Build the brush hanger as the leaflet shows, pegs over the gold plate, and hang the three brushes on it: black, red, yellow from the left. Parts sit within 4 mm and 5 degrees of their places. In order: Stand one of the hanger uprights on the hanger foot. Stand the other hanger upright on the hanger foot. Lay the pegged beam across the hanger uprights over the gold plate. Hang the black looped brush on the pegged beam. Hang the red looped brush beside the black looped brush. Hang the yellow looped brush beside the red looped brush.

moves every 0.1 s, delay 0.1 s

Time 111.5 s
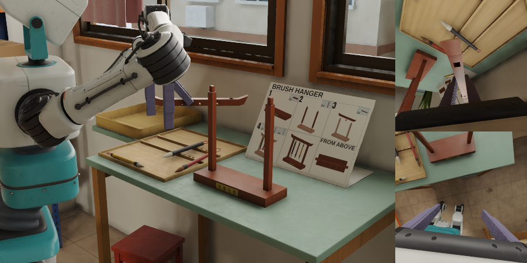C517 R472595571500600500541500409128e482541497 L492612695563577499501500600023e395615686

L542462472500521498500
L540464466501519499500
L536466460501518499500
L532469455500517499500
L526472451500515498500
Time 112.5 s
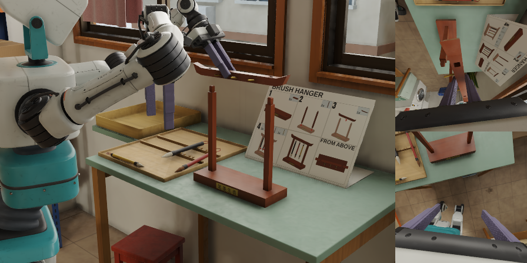C517 R472595571500600500541500409128e482541497 L524579644549577460564500577023e433575663

L499498462499507499500
L498503474499505500500
L498505487
L499505495500501500500
L500504499
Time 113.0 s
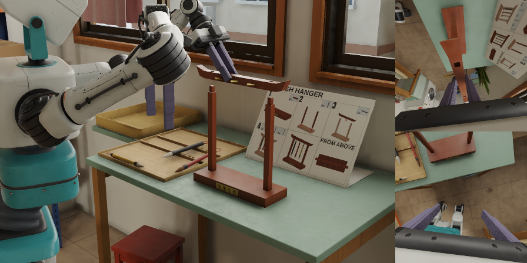C517 R472595571500600500541500409128e482541497 L523580631546577455570500572023e435578658

hold
hold
hold
L499501500499500499500
L499503500
L500505501499500500500
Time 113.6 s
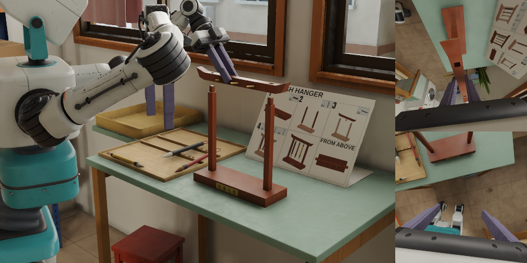C517 R472595571500600500541500409128e482541497 L523582631546576455570500572023e435580659

L500507501
L500509500
L500510500
L500510500
L500510500499500500500
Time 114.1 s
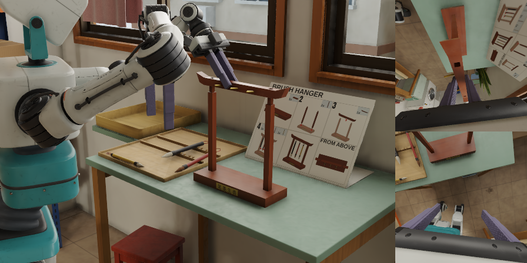C517 R472595571500600500541500409128e482541497 L523586631546576455570501572023e435584659

L500509500
L500509500
L500506500
L499503500
L500503500
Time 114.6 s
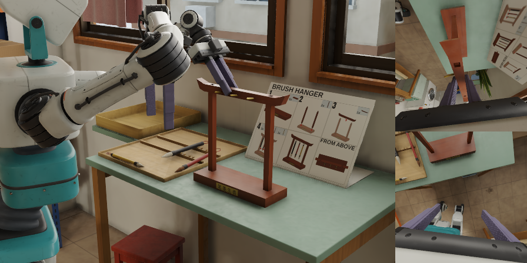C517 R472595571500600500541500409128e482541497 L523590631546576454570501572023e434587660

hold
hold
hold
L500504500500500500517
hold
hold
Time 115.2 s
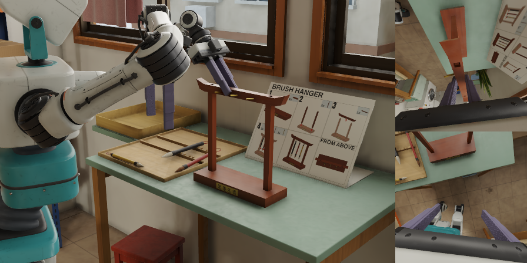C517 R472595571500600500541500409128e482541497 L523590631546576455570500572023e434587660

hold
hold
L500499499
L498496501
L496492504
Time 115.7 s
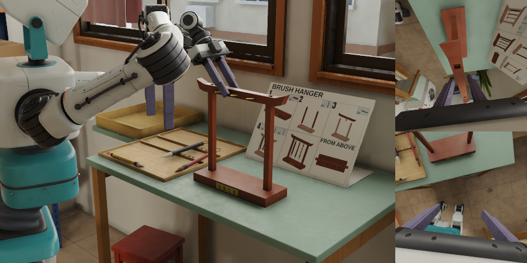C517 R472595571500600500541500409128e482541497 L523591631546576454570501572040e434588660

L492487509
L488480512
L487479513
L490483510
L494491506
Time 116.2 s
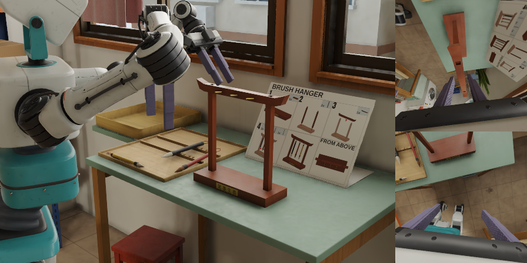C517 R472595571500600500541500409128e482541497 L517582637546576454570501572040e432583663

hold
L500500500
hold
hold
L500500500 B496500496
B485500483
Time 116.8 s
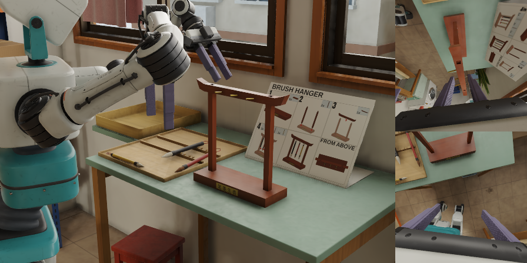C517 R472595570500600500541500409128e481541497 L517581637546576454570501571040e432582663

B470501465
R497499497 L498498496 B457502450
B448503441
R499499499 L499499499 B446503438
B449503441
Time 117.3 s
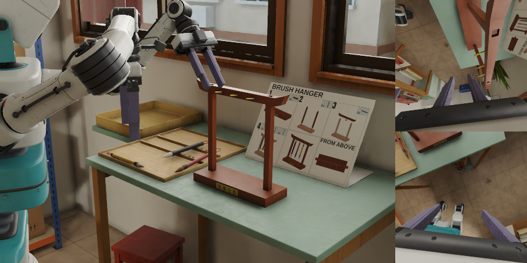C517 R449595545500600500523500403128e444541471 L506581602536576446582501557040e428582644

B458502451
B471501465
B486500483
R503501502 L503502503
hold
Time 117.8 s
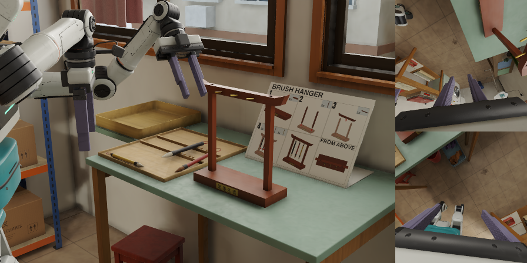C517 R433595532501600501512500401128e421541459 L496580583531576443588500548040e424582633

R501501501
hold
hold
hold
hold
L498505505502502498495
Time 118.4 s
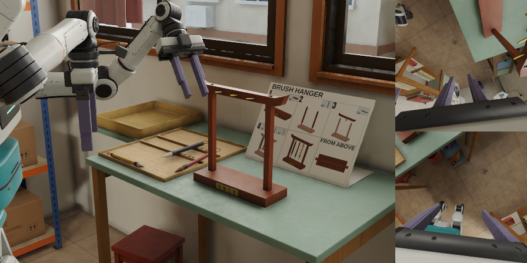C517 R434595533500600500512500401128e421541460 L497581583531576443588501548040e424582633

L496510511504504496490
L494518521507506494500e493512522
L492525531510509491488e488514534
L490531541513512489500e484518537
L489535547514514489500e478517542
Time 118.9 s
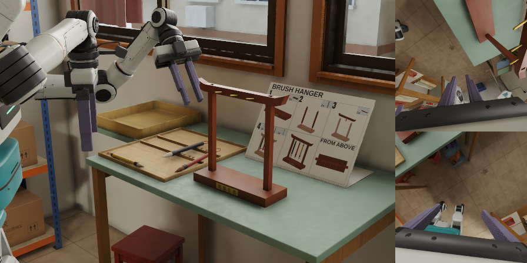C517 R434595533500600500512500401128e421541460 L494588592533579448591487539028e420587642

L489535551515514490500e475513542
L490533553514513490500
L491532553513513491500
L492531555514512492500
L492528556514512493500
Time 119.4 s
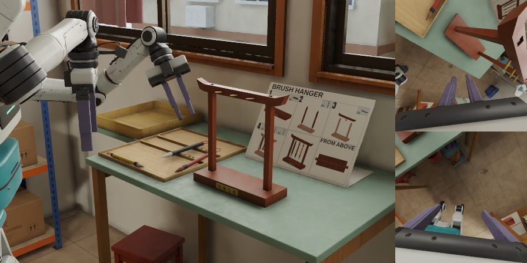C517 R434595533500600500512500401128e421541460 L488609623538585463592460504028e403598666

L493527556513512494500
L494526557512511495500
L494526557512511495500
L494525558512511495500
L495524558512510496500
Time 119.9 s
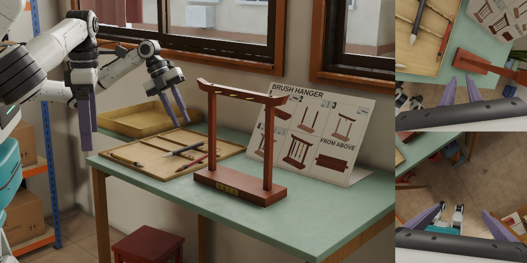C517 R434595533500600500512500401128e421541460 L483623654541588475585453474028e389600677

L496523558511510496500
L496522558511510496500
L496522559511509496500
L497521559511509497500
L497522555511508498500
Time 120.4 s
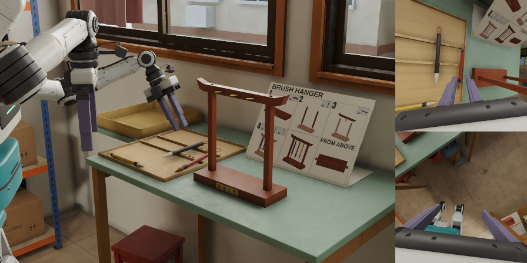C517 R434595533500600500512500401128e421541460 L481636687543589485574455450028e382599682

L498522549510507498500
L499522539507506498500
L501520527505504499500
L502515514504502499500
L502509505
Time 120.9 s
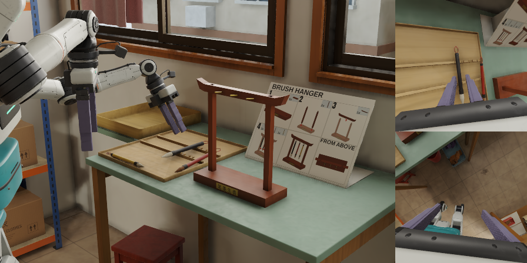C517 R434595533500600500512500401128e421541460 L480648708544589492566461436028e383599681

L501505501
L501502500
L501501500
hold
hold
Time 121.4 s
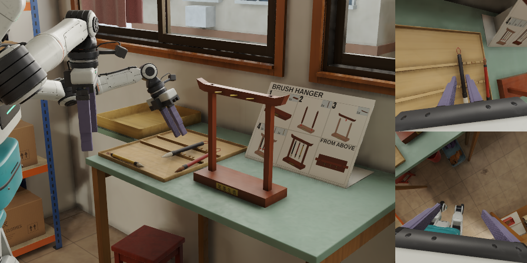C517 R434595533500600500512500401128e421541460 L480650709545589493566462436028e383600681

hold
L502503499
L505507498
L507512498
L509515498
L509517498
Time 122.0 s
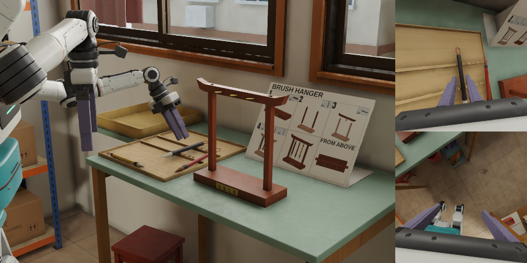C517 R434595533500600500512500401128e421541460 L483654708545589493566462436028e387601678

L509517498
L508516499
L507513499
L505509499
L503506499
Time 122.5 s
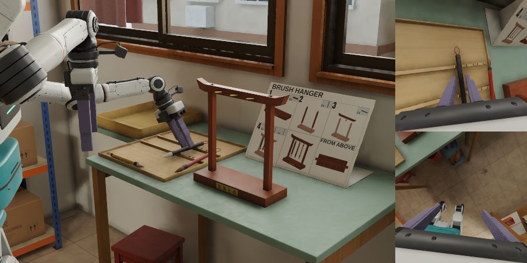C517 R434595533500600500512500401128e421541460 L487662708545589493566461436028e391602675

L501503500
hold
hold
L500500500500500500472
hold
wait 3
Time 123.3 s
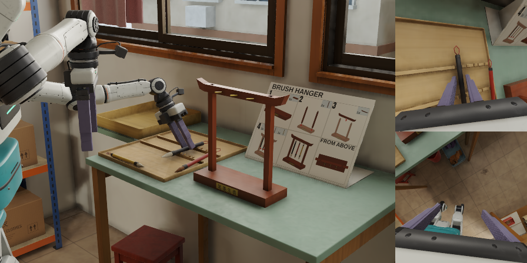C517 R434595533500600500512500401128e421541460 L487663707545589493566462436015e393602674

hold
hold
hold
L500495500
L500490500
L499482495501501498500
